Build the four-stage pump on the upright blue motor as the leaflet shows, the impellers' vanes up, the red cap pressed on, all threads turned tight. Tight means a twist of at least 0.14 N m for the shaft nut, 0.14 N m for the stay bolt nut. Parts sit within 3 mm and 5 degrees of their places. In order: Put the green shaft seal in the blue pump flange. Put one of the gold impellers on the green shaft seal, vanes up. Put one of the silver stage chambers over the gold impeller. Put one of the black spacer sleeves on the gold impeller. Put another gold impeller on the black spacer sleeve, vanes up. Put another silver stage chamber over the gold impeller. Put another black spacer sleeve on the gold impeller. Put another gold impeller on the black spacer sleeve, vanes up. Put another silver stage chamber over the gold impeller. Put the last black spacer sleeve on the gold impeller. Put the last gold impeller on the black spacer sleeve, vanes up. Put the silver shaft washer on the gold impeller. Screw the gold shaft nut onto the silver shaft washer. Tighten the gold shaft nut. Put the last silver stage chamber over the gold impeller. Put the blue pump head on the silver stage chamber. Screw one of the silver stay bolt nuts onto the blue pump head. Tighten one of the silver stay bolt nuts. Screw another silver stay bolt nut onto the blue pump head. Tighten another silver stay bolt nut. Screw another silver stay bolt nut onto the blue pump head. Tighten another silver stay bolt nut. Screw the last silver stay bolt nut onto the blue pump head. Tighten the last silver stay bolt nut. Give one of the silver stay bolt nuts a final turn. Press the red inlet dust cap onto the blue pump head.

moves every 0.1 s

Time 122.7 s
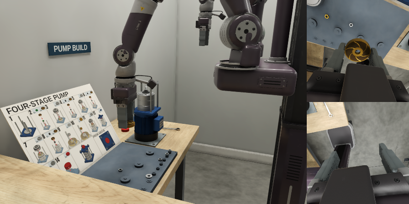C514 R568508575500600500537500593094e606413530 L479568444499600499523501597056e516451444

L510470545501503500500
L510470545501504500500
L510470545501504499500
L510470546501503499500
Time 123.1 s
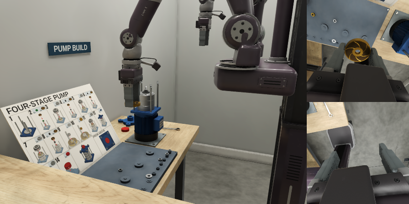C514 R568508575500600500537500593094e606413530 L482557461499600499528501596056e524443454

L510471546500503500500
L510473546500503500500
L510477548501503499500e513495518
L511483550501503499500e509500519
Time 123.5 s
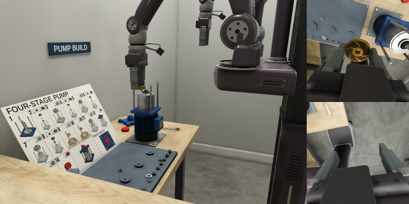C514 R568508575500600500537500593094e606414530 L487544484499600499532501595056e531438462

L511490552501504500500e505503523
L511496552501504500500e502506525
L510499548e500508524
L509500542501501500500e500509521
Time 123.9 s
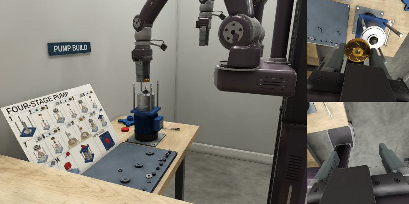C514 R568508575500600500537500593094e606414530 L491542505499600499536501593056e532440472

L507499530501501500500e500507515
L505499518e500505509
L502499508e499502504
Le499501501
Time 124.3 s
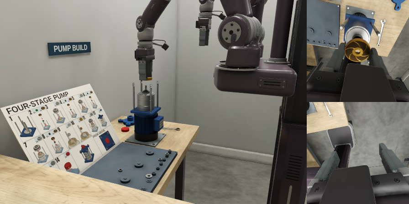C514 R568508575500600500537500593094e606414530 L492542514499600500537501593056e532442477

L501499499
hold
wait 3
L500499498
hold
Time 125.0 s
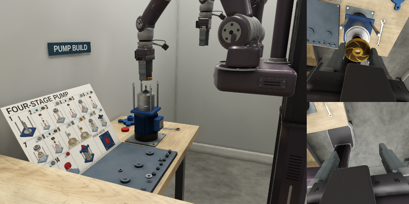C514 R568508575500600500537500593094e606414530 L492542514499600500537500593056e532442477

hold
hold
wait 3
L501507499
L501515498
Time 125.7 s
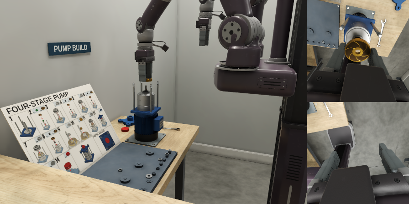C514 R568508575500600500537500593094e606414530 L493544514500600500537500593056e532443477

L501520498
L500520499
L501516499
L501511499
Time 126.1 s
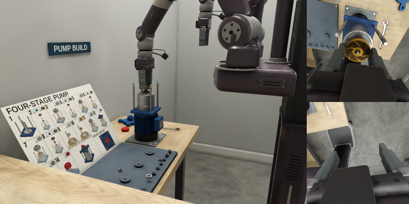C514 R568508575500600500537500593094e606414530 L492552514500600500537500593056e530448479

L501509499
L501507499
L501504499
hold
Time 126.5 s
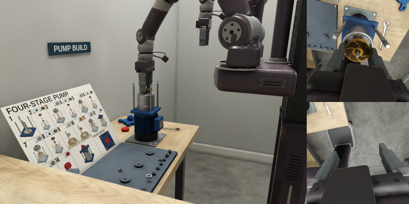C514 R568508575500600500537500593094e606414530 L493555514499600500537500593056e529449480

hold
L500499499
hold
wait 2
L500500500500500500510
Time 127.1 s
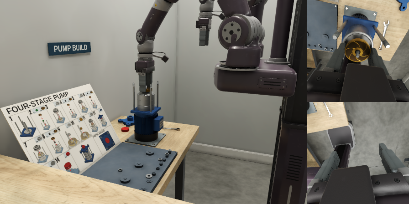C514 R568508575500600500537500593094e606414530 L492554514499600500537500593056e529449480

hold
hold
L501499499
hold
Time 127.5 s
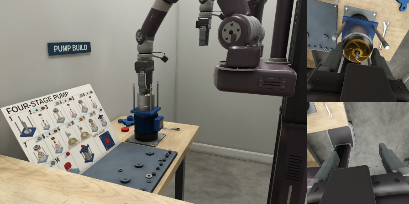C514 R568508575500600500537500593094e606414530 L492555514500600500537500593066e529449480

L501493498
L501486498
L501475497
L501466495
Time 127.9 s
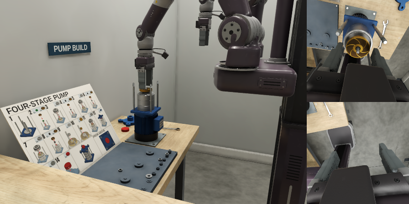C514 R568508575500600500537500593094e606414530 L492551514500600500537500593066e530446478

L502472479500495500500
L503485460500488500500
L504496447500484500500
L504501443499482500500
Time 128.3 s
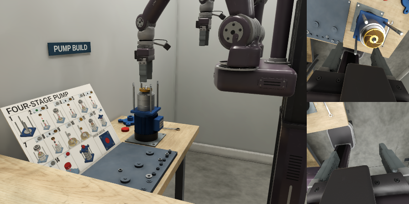C514 R568508575500600500537500593094e606414530 L494541500499600501523500597066e535438468

L505507443499482499500
L505514445499482499500
L504524449499482500500
L504532453499482500500
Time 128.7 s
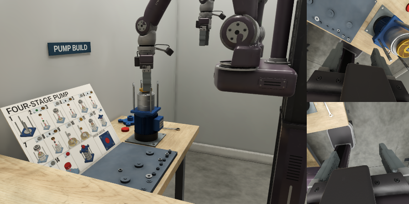C514 R568508575500600500537500593094e606414530 L495548477500600500497500600066e535436458

L504536455499482500500
L503537456499482500500
L504538457499482501500
L504538457499482501500
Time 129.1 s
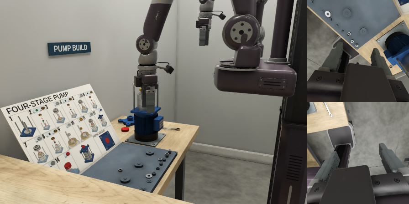C514 R568508575500600500537500593094e606414530 L497563458500600500471500596066e527444451

L504538457499481500500
L504538457499481500500
L504538457499482501500
L504538457499482501500
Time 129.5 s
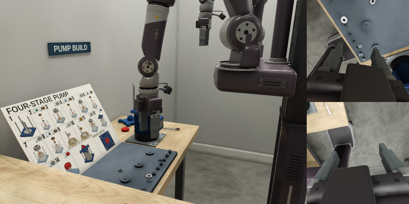C514 R568508575500600500537500593094e606414530 L498580440500600500446500584066e518456441

L503537462499483501500
L503535470499485501500
L503528481499489501500
L502519492499493500500
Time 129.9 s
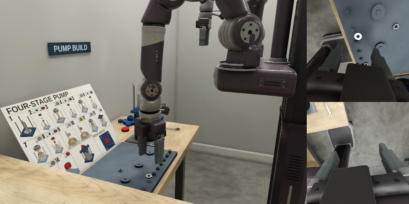C514 R568508575500600500537500593094e606414530 L499593428500600500430500572066e512469430

L501510498
hold
L500500500500499501500
hold
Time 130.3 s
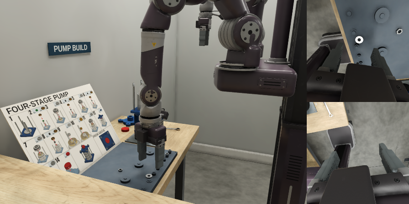C514 R568508575500600500537500593094e606414530 L499597427500600500427500568066e512472430

hold
hold
hold
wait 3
L501504501500501500463
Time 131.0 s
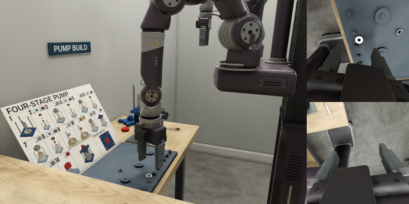C514 R568508575500600500537500593094e606414530 L499597427500600500427500568066e512472430

L501509502
L500512502500501500500
L500513501500501500500
L501515501500501500500
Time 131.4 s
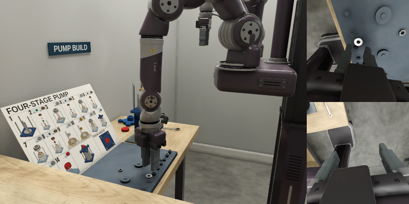C514 R568508575500600500537500593094e606414530 L499602428500600500428500569029e510476430

L501515501
L501514500
L501511500
L501506500
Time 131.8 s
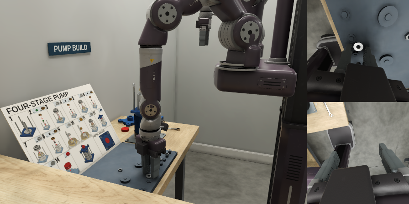C514 R568508575500600500537500593094e606414530 L499609428500600500428500570029e509483430

hold
hold
hold
L501499500500501500488
hold
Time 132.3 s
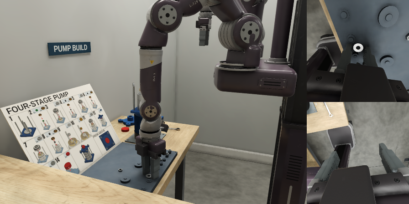C514 R568508575500600500537500593094e606414530 L499609428500600500428500570029e510483430

hold
hold
L501499500500500500497
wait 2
L500497500
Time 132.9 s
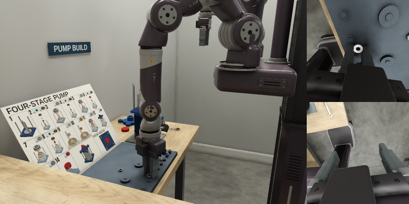C514 R568508575500600500537500593094e606414530 L499609428500600500429500570020e510483430

L500492500
L500480501
Re500500500 L499468505500502501500e501469504
Re500500500 L499461517500509501500e499462514
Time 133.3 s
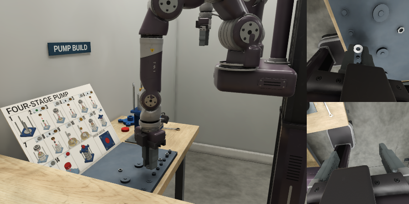C514 R568508575500600500537500593094e606414530 L499599429499600500431500572020e510475431

Re501500500 L499458528500515500500e498459523
Re501500500 L499458536500517499500e501460530
Re500500500 L499460539500518499500e506463532
L499461540500519500500
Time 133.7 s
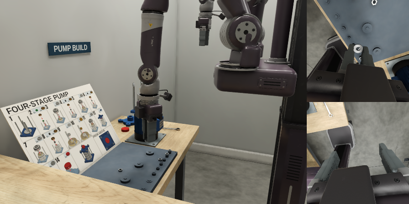C514 R568508575500600500537500593094e606414530 L498584443499600499448500586020e512458443

L500462541501519500500
L500462541501518499500
L499461541501518499500
L498461540501519499500
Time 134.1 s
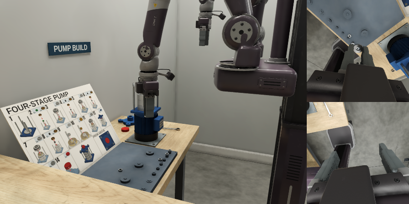C514 R568508575500600500537500593094e606414530 L497567460499600499473500596020e521445454

L498461540501519499500
L499461541501518499500
L499462542501518499500
L498465544501518500500
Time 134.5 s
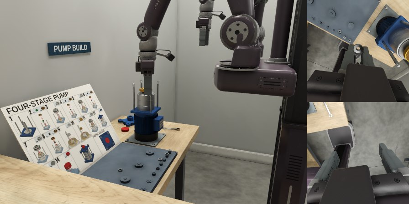C514 R568508575500600500537500593094e606414530 L496549479499600500504501600020e531435461

L498471547501519500500
L498481551501519499500
L498490553500518499500
L497496551501515500500
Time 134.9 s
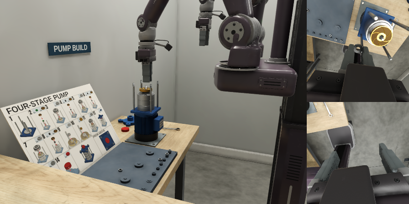C514 R568508575500600500537500593094e606414530 L495542501500600499530501595020e533435469

L498499546501512500500
L499500533
L500500520501502500500
L500499509
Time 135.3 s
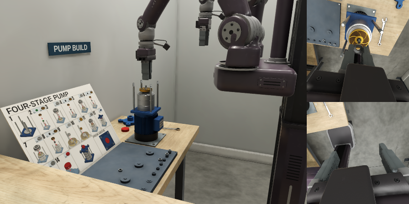C514 R568508576500600500537500593094e606414530 L494542514500600499537501593020e532439477

hold
hold
hold
hold
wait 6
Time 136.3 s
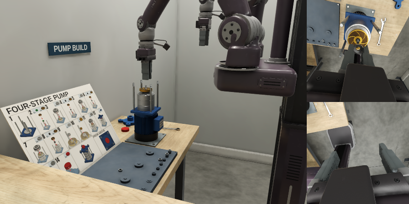C514 R568508575500600500537500593094e606414530 L494542514500600500537500593020e532439478

L501507498
L501513498
L501515498
L500513499
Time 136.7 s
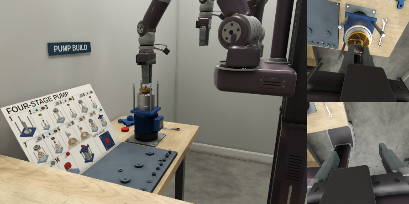C514 R568508575500600500537500593094e606414530 L494547513500600500537500593020e530441479

L500511499
L501510499
L501509499
L501508499
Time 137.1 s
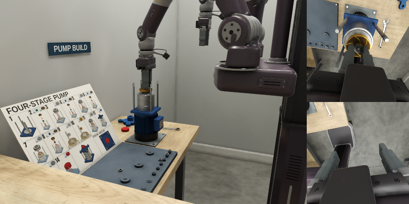C514 R568508575500600500537500593094e606414530 L494552514500600500537500593020e529444480

L501505499
hold
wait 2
L500499499
hold
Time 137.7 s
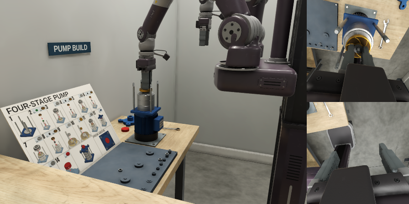C514 R568508575500600500537500593094e606414530 L494552514499600500537500593020e528445481

hold
hold
L501499499500500500510
hold
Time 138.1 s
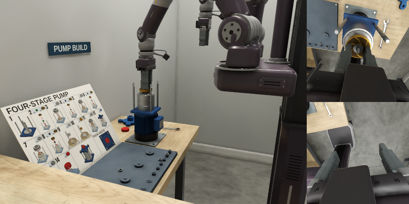C514 R568508575500600500537500593094e606414530 L494552514500600500537500593030e528445481

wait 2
L501497499
L501489499
L500480498
L500470494
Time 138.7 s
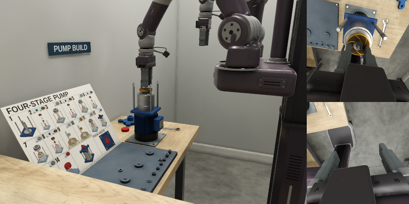C514 R568508575500600500537500593094e606414530 L494548513500600500537500593030e530442479

L497470485500499500500
L491482467500496500500
L485495452500493500500
L484504446500491500500
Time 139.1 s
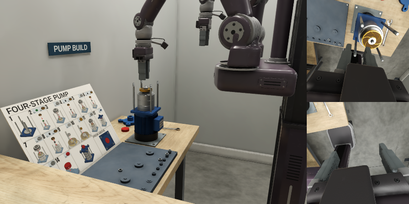C514 R568508575500600500537500593094e606414530 L490540501499600501532500595030e531436470

L484511446500491500500
L485519448499492500500
L486524450499492500500
L487528452499491500500
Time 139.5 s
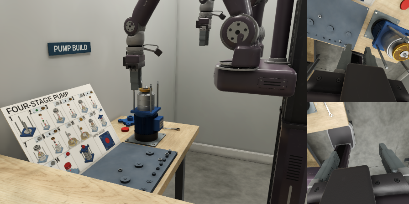C514 R568508575500600500537500593094e606414530 L484548479500600501520499598030e525438461

L487530453499491500500
L487531453499492501500
L487530453499492501500
L487530453499492501500
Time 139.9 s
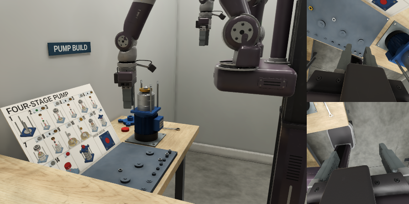C514 R568508575500600500537500593094e606414530 L478561459500600501508499600030e515445452

L486530453499491501500
L487531454499491501500
L487531454500492500500
L487531453500492501500
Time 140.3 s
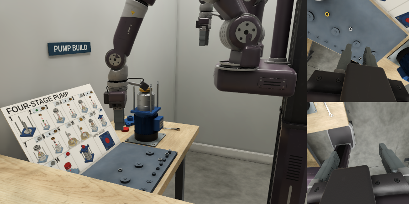C514 R568508575500600500537500593094e606414530 L472574440501600501495499600030e506456440

L487530453499492501500
L488530454499491501500
L488531457499492501500
L490531463499493501500
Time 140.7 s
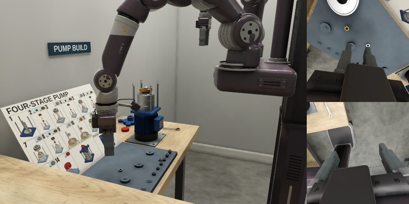C514 R568508575500600500537500593094e606414530 L467585422500600501484499599030e501470427

L493529472499494501500
L496522485499495501500
L499514495
L500506499
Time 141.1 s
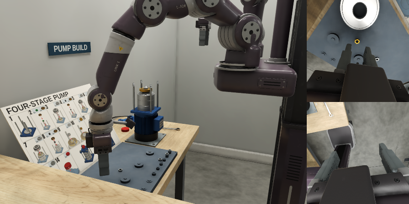C514 R567508575500600500537500593094e606414530 L464597413500600501477499597030e499480422

L501501500
hold
hold
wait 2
L501499501
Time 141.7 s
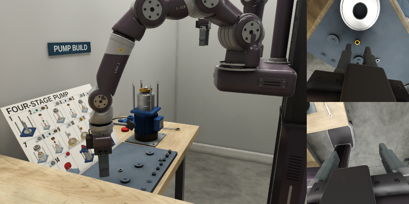C514 R568508575500600500537500593094e606414530 L464597413500600500477500597030e499480422

hold
hold
L501504500500500500491
L502511500
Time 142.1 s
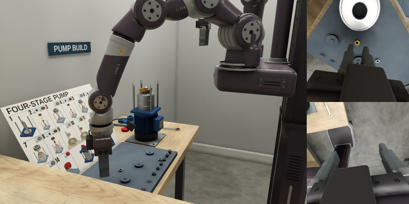C514 R568508575500600500537500593094e606414530 L464599413500600500477500597021e498481422

L502519499
L502524499
L501520500
L501511500
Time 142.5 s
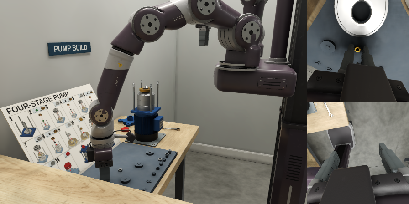C514 R567508575500600500537500593094e606414530 L465608412500600500477500597021e497489422

L501504500
hold
hold
hold
L501499500500500500487
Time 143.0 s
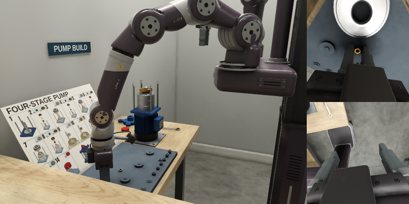C514 R568508575500600500537500593094e606414530 L465609412500600500477500597021e497491422

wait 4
L501499501500500500496
hold
L501499500
hold
hold
hold
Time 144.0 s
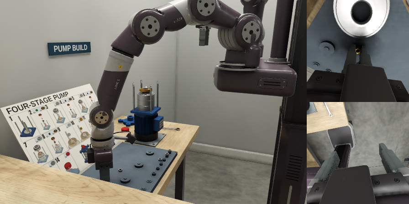C514 R568508575500600500537500593094e606414530 L465609412500600500477500597012e497491422

L501491500
L501481502500499500500
L503468509500495500500
L507460519500489500500
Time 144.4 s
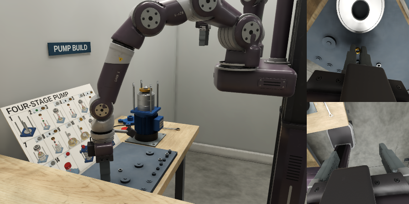C514 R567508575500600500537500593094e606414530 L465601414499600500474500596012e498483423

L510459531500482499500
L512464539500477499500
L514467543500475499500
L514467544500474499500
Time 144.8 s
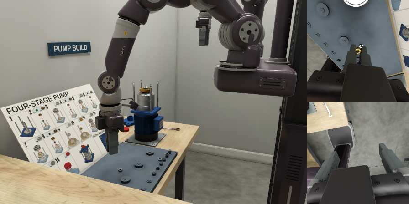C514 R568508575500600500537500593094e606414530 L469586429499600499445500584012e502467434

L514467544501474499500
L513467543501474500500
L513468543501475500500
L514468544500475499500
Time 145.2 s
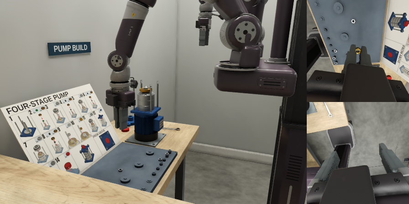C514 R568508575500600500537500593094e606414530 L474572448499600499418500558012e508454446

L514467544500474499500
L513467544501474499500
L513467543501474500500
L514468543501474500500
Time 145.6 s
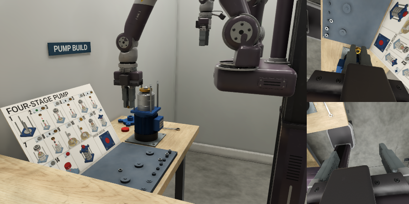C514 R568508575500600500537500593094e606414530 L479558466499600499403500523012e518444456

L513467544501474499500
L513468544500474499500
L513470545500474499500
L514474547501475499500
